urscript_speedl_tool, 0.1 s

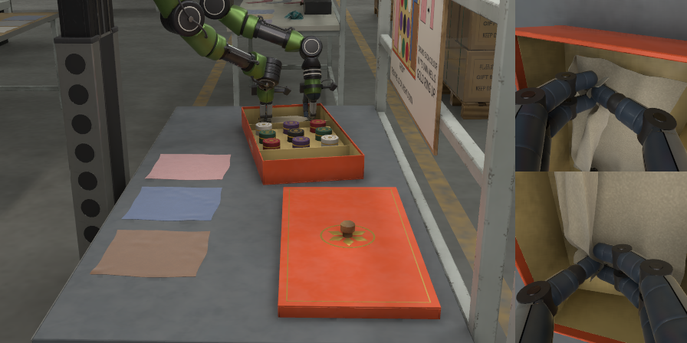R 11 641 2289, -4 95 30, 12 31 -94, 0, tips 0 -9 145, 12 1 147, -12 1 146. L 168 641 2308, -4 95 31, 11 31 -94, 0, tips 0 0 143, 12 -12 145, -12 -11 145. Base. Camera 1480, -1 34 94, 100 2 0

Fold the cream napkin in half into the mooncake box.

speedl(in_tool([0.000, 0.030, -0.004, -0.38, -0.01, 0.04]), a=5) # right
rq_move(255) # right
set_thumb([0.000, 0.000, 0.000]) # right
set_index([0.000, 0.000, 0.000]) # right
set_middle([0.000, 0.000, 0.000]) # right
speedl(in_tool([0.000, 0.033, -0.003, -0.38, -0.01, 0.02]), a=5) # left
rq_move(255) # left
set_thumb([0.000, 0.000, 0.000]) # left
set_index([0.000, 0.000, 0.000]) # left
set_middle([0.000, 0.000, 0.000]) # left
set_base([0.000, 0.000, 0.00])
